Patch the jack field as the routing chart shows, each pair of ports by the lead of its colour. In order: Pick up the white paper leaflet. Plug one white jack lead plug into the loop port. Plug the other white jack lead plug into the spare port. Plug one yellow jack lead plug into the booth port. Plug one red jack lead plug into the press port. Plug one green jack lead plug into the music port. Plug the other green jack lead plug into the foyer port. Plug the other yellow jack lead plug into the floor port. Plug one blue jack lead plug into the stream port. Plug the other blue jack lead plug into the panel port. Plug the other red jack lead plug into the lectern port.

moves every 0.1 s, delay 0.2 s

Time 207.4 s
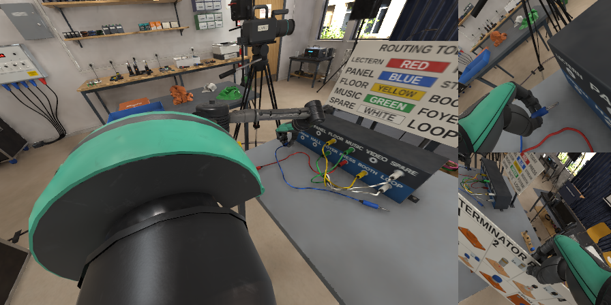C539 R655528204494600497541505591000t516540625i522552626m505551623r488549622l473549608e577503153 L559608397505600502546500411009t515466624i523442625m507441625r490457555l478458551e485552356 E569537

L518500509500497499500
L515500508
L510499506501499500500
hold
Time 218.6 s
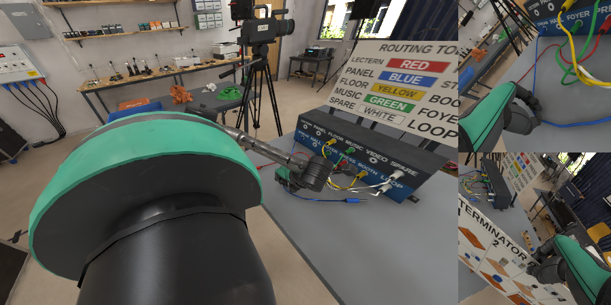C539 R655529204493600497541505591000t516540625i522552626m505551623r488549622l473549608e577503153 L544615337503600502508501400014t515464624i524443625m509427629r490460566l478461559e473553355 E569537

L485504474m494530492e505504500
L487504479497500502500m492537490
L492504487m493536487
Li500501500m494529489
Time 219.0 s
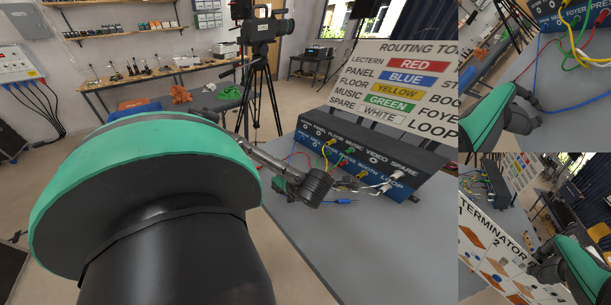C539 R655529204493600497541505591000t516540625i522553626m505551624r487548621l473549608e577503153 L540615329503600503507502400017t515464624i524443625m512421631r490460566l478461559e475555355 E569537

Lt501492497i499505498m498511494r500500499l501500499
Lt502486495i499508497m500505497r500500497l501500497
Lt502486495i499507497
Lr500500497l501500497
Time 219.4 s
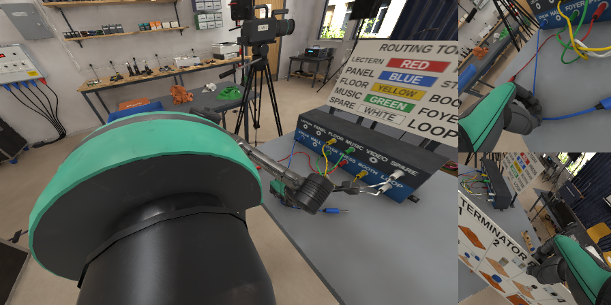C539 R655528204494600497541505591000t516540625i522553626m505551624r487548621l473549608e577503153 L539616327502600501507501400001t515460623i523446624m506441625r490460565l479461559e475555355 E569537

Lt501493497i499504499r500500497
Lt500509503i500496501m500499501r500500502l500500503
Li500496501m500497502r500499504
Rm500493496 Lm500497503
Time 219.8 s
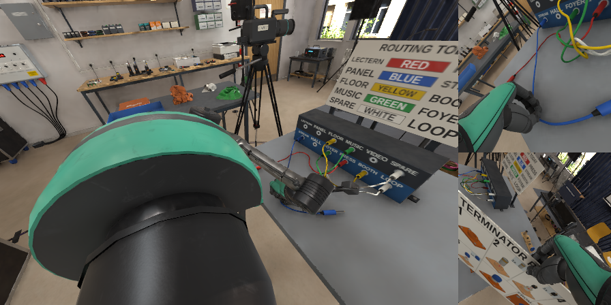C539 R655528204494600497541505591000t516540625i522553626m505551624r487548621l473549608e577503153 L538616327501600500507500400000t515455621i523446624m506445623r490460561l479461555e475555355 E569537

Lt500505502r500500502
Lt500506502m501496503
hold
Lt500506501
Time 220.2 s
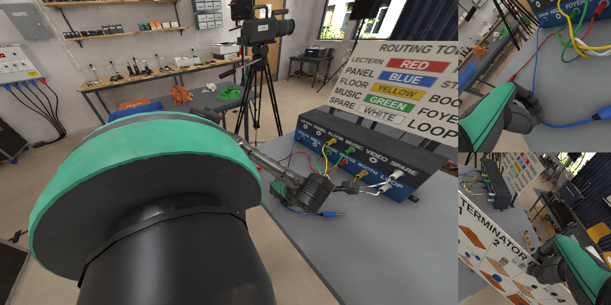C539 R655528204494600497541505591000t516540625i522553626m504551623r487548621l473549608e577503153 L538616327501600500508500400002t515460624i523443625m506445624r490460566l479461559e475555355 E569537

Lt500506501m501495502
Lt500507502m500494503
hold
Lm500493503
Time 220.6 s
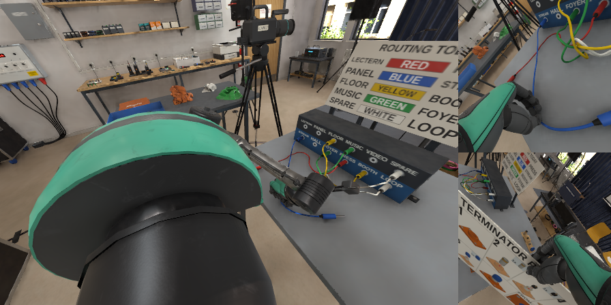C539 R655528204494600497541505591000t516540625i522553626m504551623r487548621l473549608e577503153 L538616327501600500508500400003t515462624i523443625m507445625r490460566l479461559e475555355 E569537

Lt500507502
hold
L501500501499500500500t500511501i500497500m501489502
L506492504492500499500t501518500i500492500m500482502
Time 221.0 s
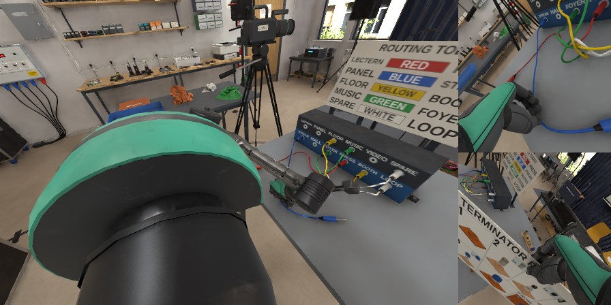C539 R655528204494600497541505591000t516540625i522553626m504551623r487548621l473549608e577503153 L538616327501600500508500400003t515462624i523443625m506445625r490460566l479461559e475555355 E569537

L512481507485501499500t501523499i500489500m500477501
L512466508479503498500t500513500m500488500
Rt501533483r501496498 L511456505477505497500t499500500m500501499
L515453495478507497500t500494500m500507499
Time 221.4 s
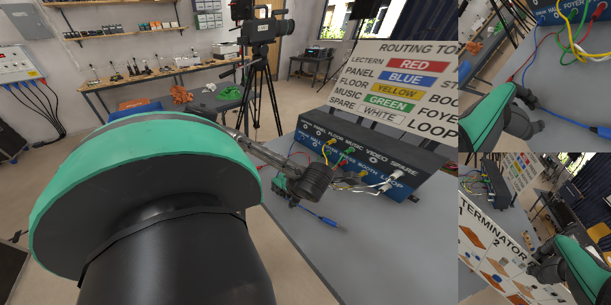C539 R655528204494600497541505591000t516540625i522553626m504551623r487548621l473549608e577503153 L542611328502599487506486401036t516480624i523434625m506425626r490460566l479461559e470548356 E569537

L523461484482509497500t500494500
L531484475491509498500
L533506472499508499500m500501500
L530517473506506499500
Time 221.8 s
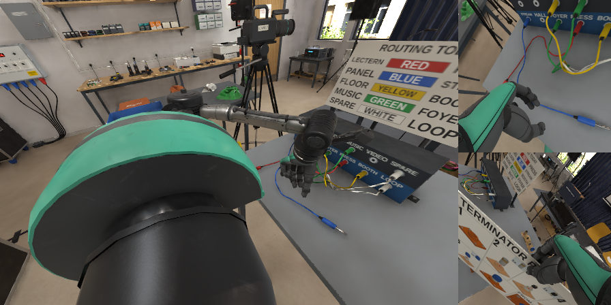C539 R655528204494600497541505591000t516540625i522553626m504551623r487548621l473549608e577503153 L549594323502592460495460408031t515477624i523431625m506430625r490460566l479461559e472545357 E569537

L523517477510503498500e542522494
L515516484512501497500
L508514490511501497500
L502509495507500499500
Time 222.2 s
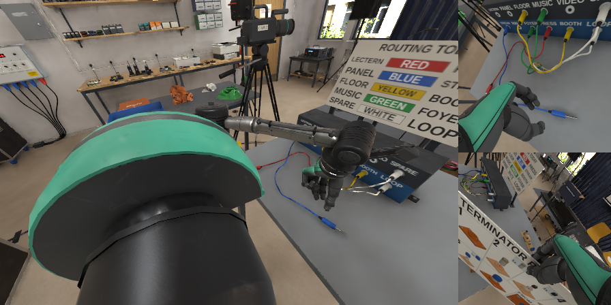C539 R655528204494600497541505591000t516540625i522553626m504551623r487548621l473549608e576503153 L560600313501595468488469406030t515476625i523431625m506430625r490460566l479461559e488555355 E569537

L500503499
hold
hold
hold
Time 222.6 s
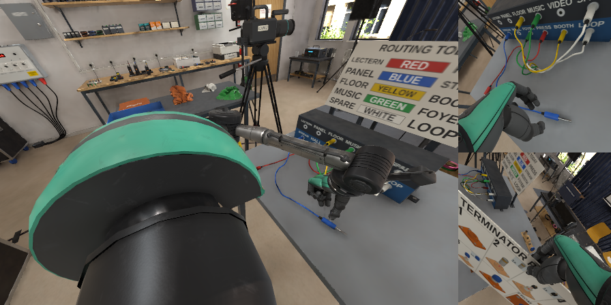C539 R655528204494600497541505591000t516540625i522553626m504551623r487548621l473549608e577503153 L561604312502597476488477403030t515476625i523431625m506430625r490460566l479461559e492557354 E569537

hold
L499498500500507500500
L499497500500514500500
Rt500533483m501492495 L500496500500521500500
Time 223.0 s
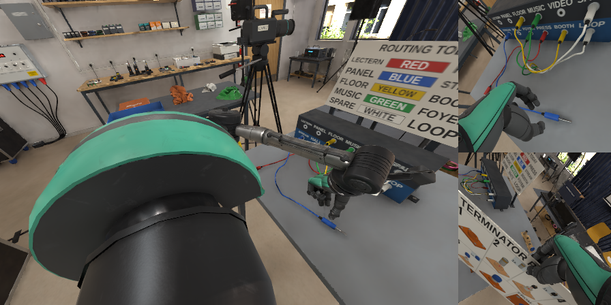C539 R655528204494600497541505591000t516540625i522553626m504551623r487548621l473549608e577503153 L561604312502597476488477404030t515476625i523431625m506430625r490460566l479461559e491557354 E569537

L500496500500525500500
L500495500500528500500
L500496500499528499500
L500498500499525499500
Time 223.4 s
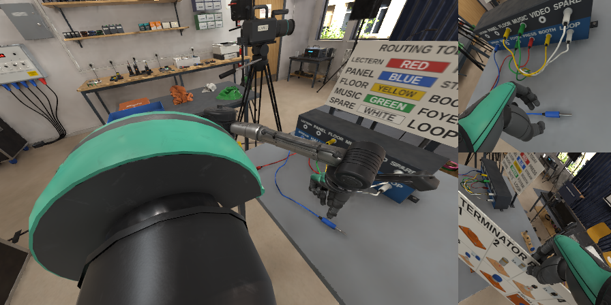C539 R655528204494600497541505591000t516540625i522552626m506551623r487548621l473549608e577503153 L561602312495597477459477412030t515476625i523431625m506430625r490460566l479461559e486554355 E569537

L499501500500520500500
L499504500500514500500
L499507500500509500500
L500506500500505500500
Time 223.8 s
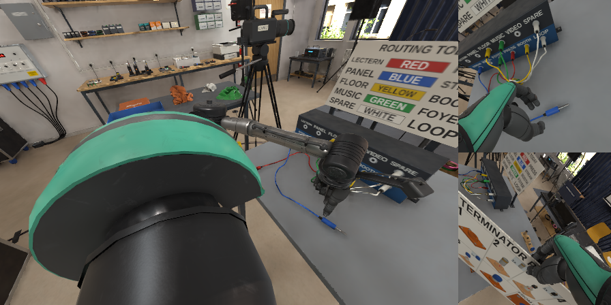C539 R655528204494600497541505591000t516540625i522552626m506551623r487548621l473549608e577503153 L561602312488597480433477430030t515476625i523431625m506430625r490460566l479461559e481551356 E569537

hold
hold
hold
L500503499502499498500t500499500i500499501m500501500
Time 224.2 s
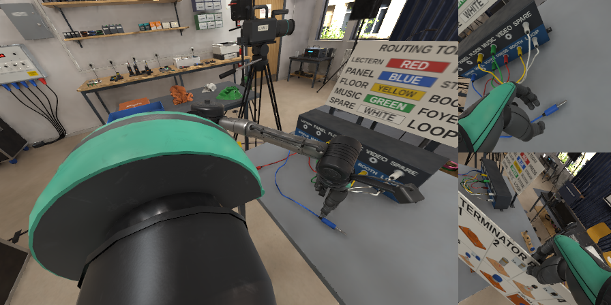C539 R655528204494600497541505591000t516540625i522552626m506551623r487548621l473549608e577503153 L561604312486597481428477434030t515476625i523431625m506430625r490460566l479461559e480551356 E569537

L500506497504499495500t500494499i500502500m500503499r500500499
L501509495506499493500t500498500i500501500m500502500r499500500
L502510494508499492500t500496499i500503499m500502499r499500500
L502512494509499491500t501490498i500506499m500505499r500500498l500500498
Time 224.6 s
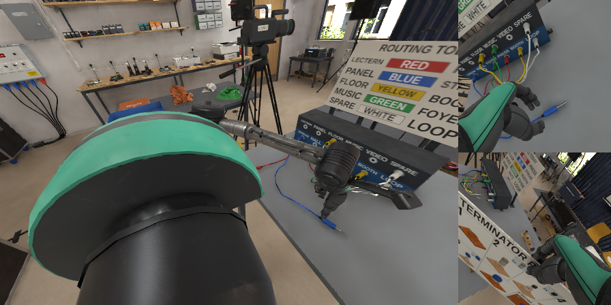C539 R655528204494600497541505591000t516540625i522552626m506551623r487548621l473549608e577503153 L561606311492599486428484432025t515473624i523432625m506433625r490460566l479461559e480553356 E569537

L502514495508500492500t500499500i500501500m500501500r501500500l500501500
L501516496505500494500t500494499i500502500m500503500r500500499l500500499
L500517498503500496500t499506501i500498501m500498501r500500501l500500501
L500515499e502504499
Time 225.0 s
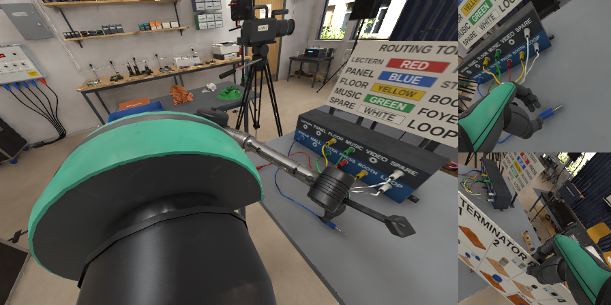C539 R655528204494600497541505591000t516540625i522552626m506551623r487548621l473549608e577503153 L563612310503600496428499431018t516468623i523435625m506435625r490460565l479461559e482557355 E569537

L500511500
L500506500
L499502500
hold
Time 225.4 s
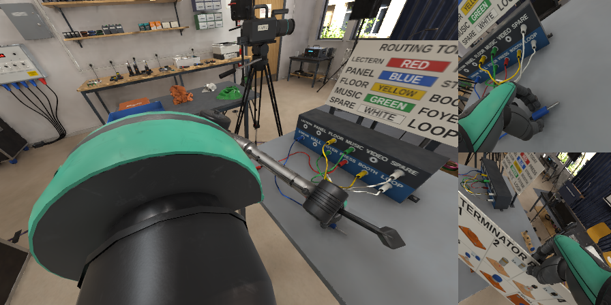C539 R655528204494600497541505591000t516540625i522552626m506551623r487548621l473549608e577503153 L563616310505600497428501431023t515472624i523434626m506434625r490460566l478461559e482558354 E569537

Lm500499501
hold
Lt500496501i500506500m500504501
L499501499
L500501499t500495500i500506500m500505500
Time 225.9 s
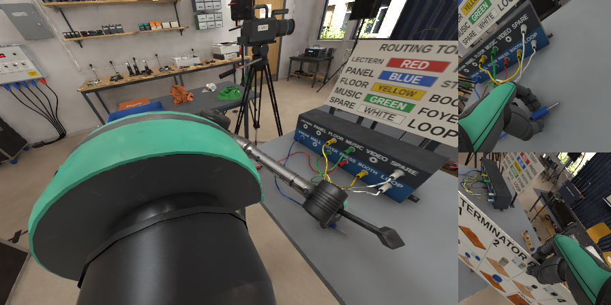C539 R655528204494600497541505591000t516540625i522552626m506551623r487548621l473549608e577503153 L563616310505600497428502431023t515472624i523435626m506435625r490460566l478461559e482558355 E569537

L500501499t500493500i500506500m500506500
Lt501493500i500506500m500506500
Lt501493500i500507500m500506500
Lt501493498i500503499m500502499
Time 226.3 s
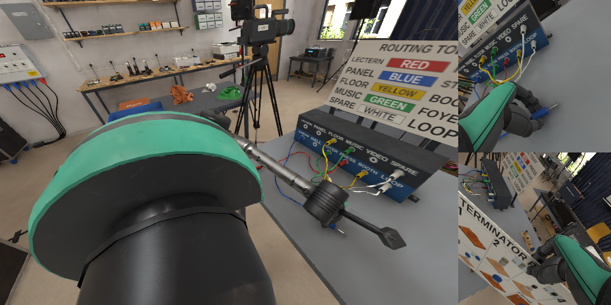C539 R655528204494600497541505591000t516540625i522552626m506551623r487548621l473549608e577503153 L563616309505600497428501431012t514469626i524442626m506441626r490460566l478461559e482558354 E569537

Lt502485495i499506497m500505497r500499498l501500499
Lt503477491i498509495m499508495r500500497l501500497
Lt503476491i497511495m499509495r500500497
Li497512496m499510496r500500497l501500497
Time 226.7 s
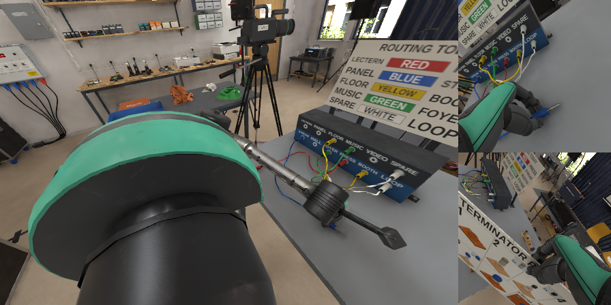C539 R655528204494600497541505591000t516540625i522552626m506551623r487548621l473549608e577503153 L563616309505600497428501431010t514467625i524443626m507442625r490460564l479461558e482558354 E569537

Lm499510496r500500497
Lr500500497l500499498
L500499500500500501500m500510495r500500497l500500498
L500490502496499504500
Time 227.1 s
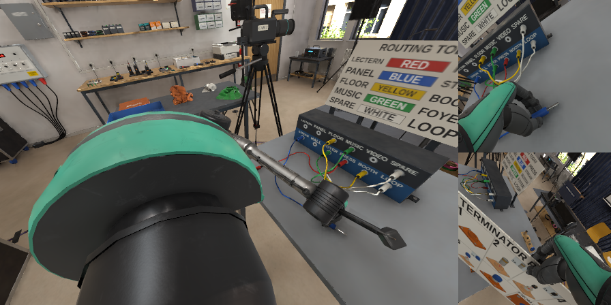C539 R655528204494600497541505591000t516540625i522552626m506551623r487548621l473549608e577503153 L563616309505600497428501431009t514467625i524443626m506442625r490460560l479460555e482558354 E569537

Rm499491495r501497499 L500479506492498508500r500499497l500499498
L497470518489494511500
L493467532487489512500
L489467545487480510500r499499499l500499499
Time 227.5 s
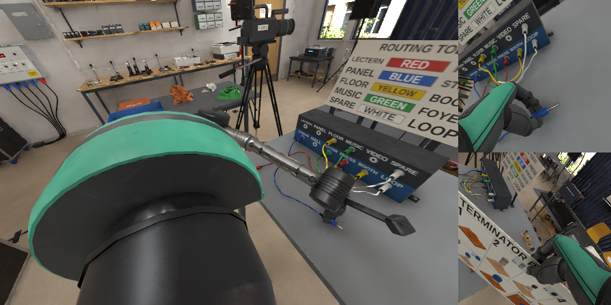C539 R655528204494600497541505591000t516540625i522552626m504551623r488549622l473549608e577503153 L563609312495599488431488429009t514467625i524443626m507442625r490459557l479459552e481554356 E569537

L486470554488473508500
L485474558491468505500
L487477558494465503500r500498499
L492480557496463501500
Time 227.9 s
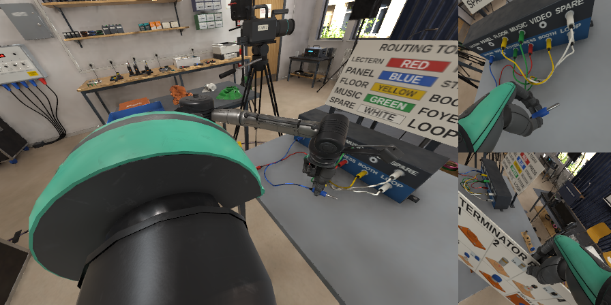C539 R655528204494600497541505591000t516540625i522552626m504551623r488549622l473549608e577503153 L558597331492595469460468414009t514467625i524443626m507442625r490458556l478458551e471544357 E569537

L496482557497464501500
L502485557499465500500
L506488557502466501500
L510492553507471502500e523505502
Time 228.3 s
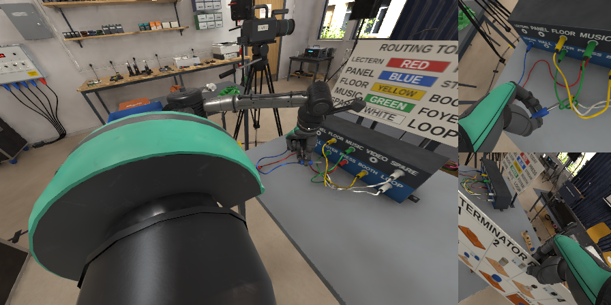C539 R655528204494600497541505591000t516540625i522552626m504551623r488549622l473549608e577503153 L557589355509593464507463407009t514467625i524443626m507442625r490457556l478458551e469542357 E569537

L512496547510477503500
L513501538512484504500
L512508530513489506500
L510512518512494506500
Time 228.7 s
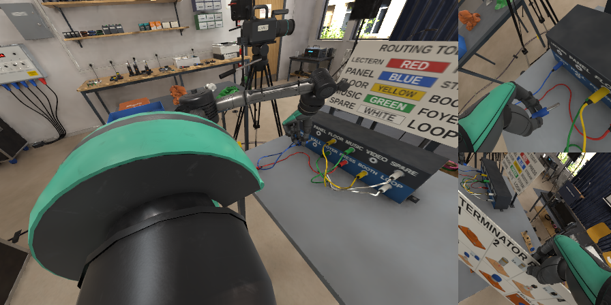C539 R655528204494600497541505591000t516540625i522552626m504551623r488549622l473549608e577503153 L561588375516596478540473412009t514467625i524443626m507442625r490457556l478458551e479545357 E569537

L508515508510498505500
L504511502507500502500
hold
L499500500501500500500
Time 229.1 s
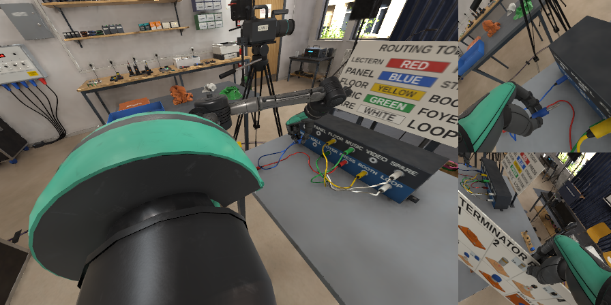C539 R655529204494600497541505591000t516540625i522552626m504551623r488549622l473549608e577503153 L564593380511599491546487412009t514467625i524443626m507442625r490457556l478458551e485548356 E569537

hold
hold
L506500503
L512500506500499500500
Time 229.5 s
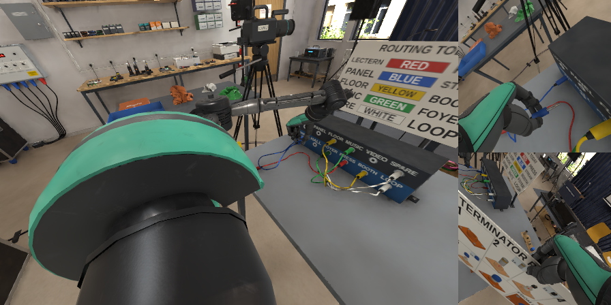C539 R655528204494600497541505591000t516540625i522552626m504551623r488549622l473549608e577503153 L564593380511599492546488412009t514467625i524443626m507442625r490457556l478458551e485548356 E569537

L517499510500497500500
L519499512500496500500
L519500512
L516500510500499500500
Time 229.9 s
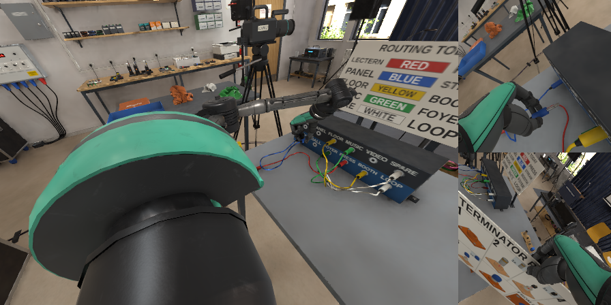C539 R655528204494600497541505591000t516540625i522552626m504551623r488549622l473549608e577503153 L571593384510599492549488414009t514467625i524443626m507442625r490457556l478458551e493549355 E569537

L509499506
hold
hold
hold
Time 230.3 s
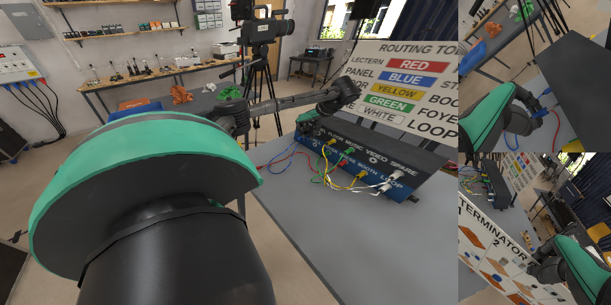C539 R655528204494600497541505591000t516540625i522552626m504551623r488549622l473549608e577503153 L575593387510599492550488414009t514467625i524443626m507442625r490457556l478458551e498550354 E569537

hold
L501500500
L502500501
L504500502
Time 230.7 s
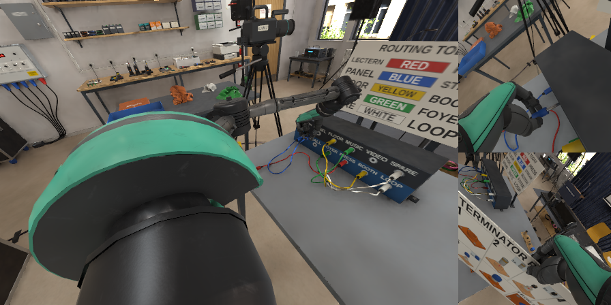C539 R655528204494600497541505591000t516540625i522552626m504551623r488549622l473549608e577503153 L575593387510599492550488414009t514467625i524443626m507442625r490457556l478458551e498550354 E569537

L504499502
L504499502
L504499502
L503500502
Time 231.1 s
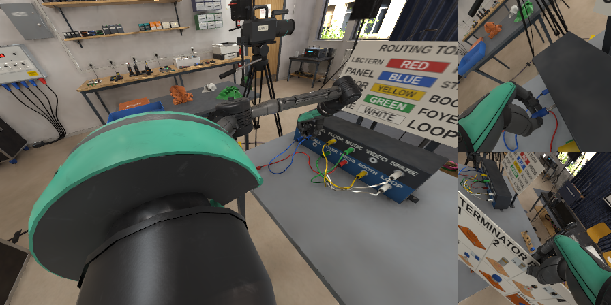C539 R655528204494600497541505591000t516540625i522552626m504551623r488549622l473549608e577503153 L577593387510599492550488414009t514467625i524443626m507442625r490457556l478458551e500550353 E569537

hold
hold
hold
L502499501500499500500t504478492i498512495
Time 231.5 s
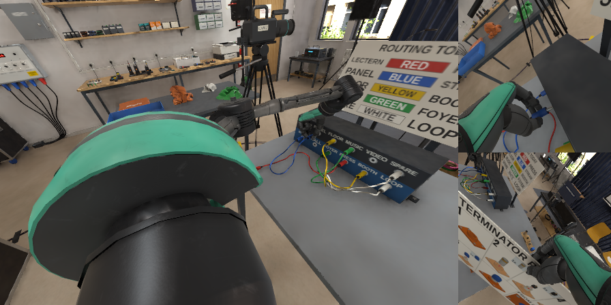C539 R655528204494600497541505591000t516540625i522552626m504551623r488549622l473549608e577503153 L578593388511599492550488414009t514467625i524443626m507442625r490457556l478458551e501550353 E569537

L504499502
L505500502500499500500
L506500503500499500500
L507499503
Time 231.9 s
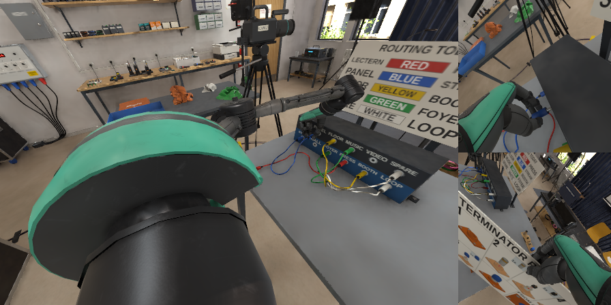C539 R655528204494600497541505591000t516540625i522552626m504551623r488549622l473549608e577503153 L579593388510599492551488415009t514467625i524444626m507442625r490457556l478458551e503550352 E569537

L508499503500499500500
L506500502
hold
L503500501501500499500t506477492
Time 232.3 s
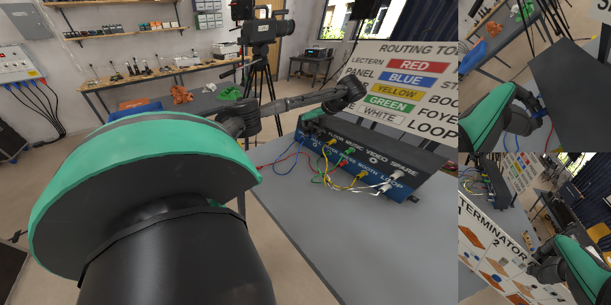C539 R655528204494600497541505591000t516540625i522552626m504551623r488549622l473549608e577503153 L580593389510599492552488416009t513467625i524444626m507442625r490457556l478458551e506550351 E569537

hold
hold
L500500500t503488497i499506498m499505498
L498500499t499500500i500501500m500501500
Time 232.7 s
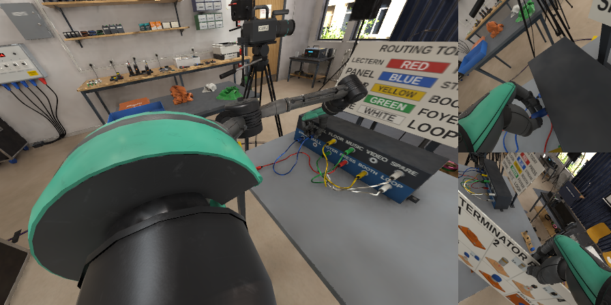C539 R655528204494600497541505591000t516540625i522552626m504551623r488549622l473549608e577503153 L581593389510599492552488416009t514467625i524444626m507442625r490457556l478458551e506550351 E569537

L494500496t500501500i500499500m500499500
L490500494500499500500t500501500i500498500m500498500
L486500491500498500500t500501499i499498499m500498499e485499505
L485499491t500502500i500498500m500497500e484498505
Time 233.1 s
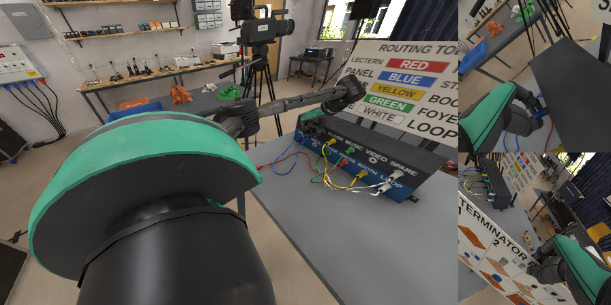C539 R655529204493600497541505591000t516540625i522552626m504551623r488549622l473549608e577503153 L578593388510599493553488416013t514469625i525441626m507440626r490457556l478458551e502550352 E569537

L488499493500499500500t500505500i500492500m500494500r500502504l500501501e487498504
L492499496t501503500i500494500r500501503l501502505
L497500498499499500500m500497500r500502507l500501504
Rt499533483m501491494 Li499500500r500500504l500501503
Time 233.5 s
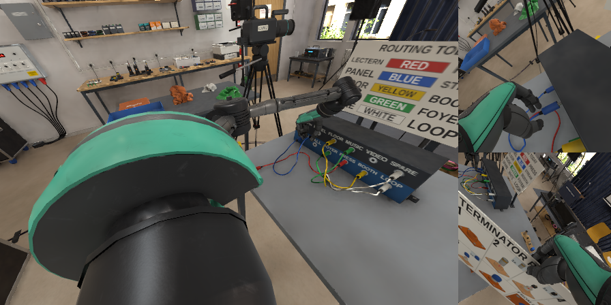C539 R655528204494600497541505591000t516540625i522552626m504551623r488549622l473549608e577503153 L574593385511599493554488417023t514473625i525435626m507435625r490458559l478460553e498549354 E569537

Lt500499500r500500504l500500502
L499499500r500500502
Lr500500502l501500502
hold
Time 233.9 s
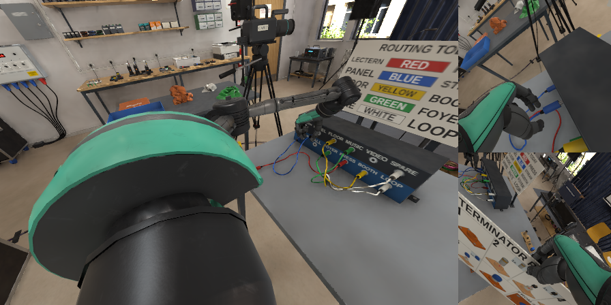C539 R655528204494600497541505591000t516540625i522552626m505551623r488549622l473549608e577503153 L574593385511599493555488417023t515472625i524435626m507434625r490459564l478460557e498549354 E569537

L500499500500499500500t500496500i500504500m500503500r500501502l501501503
L500500500501495500500t500494500i500506500m500505500
L500500500501490500500t500494500i500506500m500506500l500500501
L499501500500486500500t500494500i500507500m500506500
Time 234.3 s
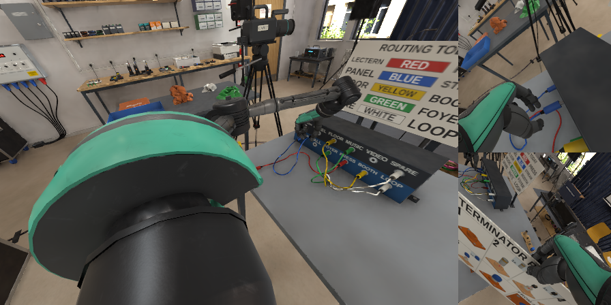C539 R655528204494600497541505591000t516540625i522552626m505551623r488549622l473549608e577503153 L574593385511599493557488419016t515469625i524438626m507437626r490460566l479461560e498549354 E569537

L500500500500486500500t500494500i500507500m500506500
L500499500500491500500t500494500i500507500m500506500
Lt500494500i500507499m500506500
L502500501t500492499m499507499
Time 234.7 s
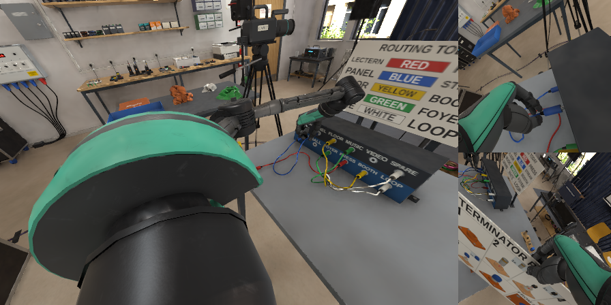C539 R655528204494600497541505591000t516540625i522552626m505551623r488549622l473549608e577503153 L574593385512599495570488429003t515463625i524446626m507444626r490460566l479461559e502550353 E569537

L504500502t500491499i499502499m499508499
L507500502t501495498i499503499m499506498
L509500503t502488495i498509497m500507496r500500499l500500499
L510500504t503480492i497513495m499510494r500500497l500500497
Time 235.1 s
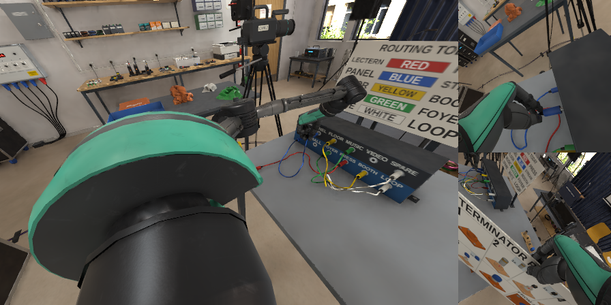C539 R655528204494600497541505591000t516540625i522552626m505551623r488549622l473549608e577503153 L575593385512599495570488430000t514461626i524446627m506447627r490460566l479461559e504550352 E569537

L512500505t504474490i496515494m499512493l501500497
L514500505m499511494r500500497
L513500505r500500497l501499498
Ll501499498
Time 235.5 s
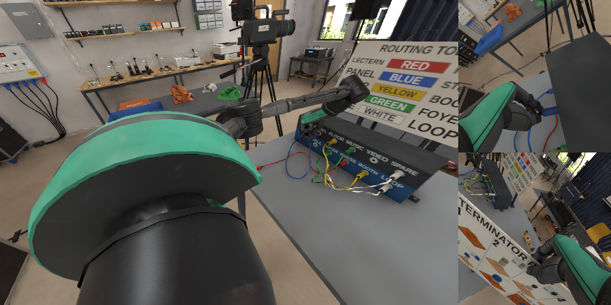C539 R655528204494600497541505591000t516540625i522552626m505551623r488549622l473549608e577503153 L578593387511599495570488430000t513460625i526447626m507448626r490460563l479461557e508550351 E569537

L508500503r500500497l500500498
Ll500500498
Lr500499497l500500498
Ll500499498
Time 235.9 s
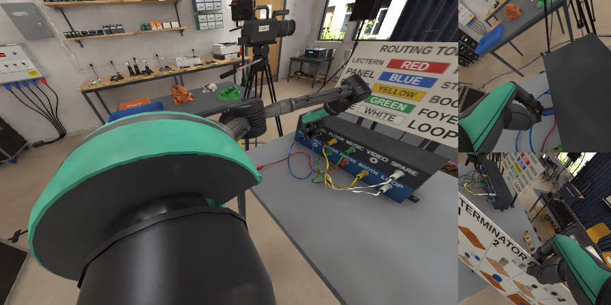C539 R655528204494600497541505591000t516540625i522552626m505551623r488549622l473549608e578503154 L578593387511599495571489430000t513460625i526447627m507448626r490460560l479460554e510550351 E569537

L506500502t504478491i495513495m498509494
L501500500t503490496i497505498m499501497r500500502l501500502
L498500499t502508499i498491499m500489499r500501504l500501504
L497500499t502517500i499489499m500483500l501502505
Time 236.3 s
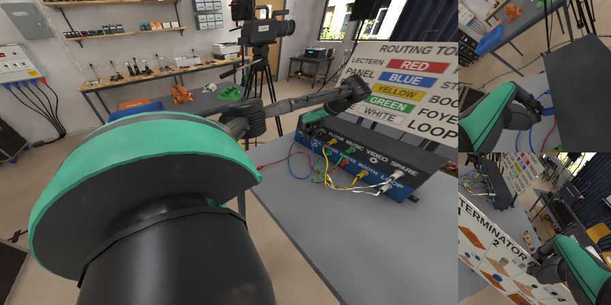C539 R655528204494600497541505591000t516540625i522552626m505551623r488549622l473549608e577503153 L578593387512599495570488430000t513459625i526446627m506447625r490459558l479459553e508550351 E569537

L497499499t502518500i498485499m500484500l501502503
Lt500511500m500491500r500500502l500501503
Lt500503500i499495500m500498500r500500502
Lr500500502
